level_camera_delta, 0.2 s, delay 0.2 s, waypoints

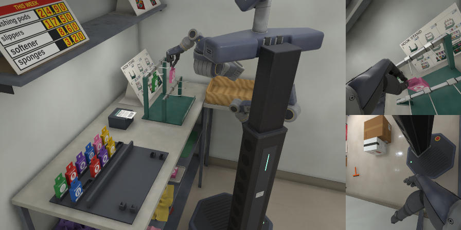R 539 966 1428, 87 43 25, -20 76 -62, 96, tips 15 -12 123, 21 106 124, 4 106 125, -13 107 122, -28 104 102. L 0 628 1656, -12 99 2, 98 12 -18, 0, tips 15 -38 124, 17 -50 125, 6 -45 63, -10 -43 56, -22 -42 51. Base. Camera 944, 1 51 86, 100 -1 0

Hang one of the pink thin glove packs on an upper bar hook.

R500500500500500500500 L496509506501501499500t502490497i501503498m500501501r501501500l500500500 B500500500
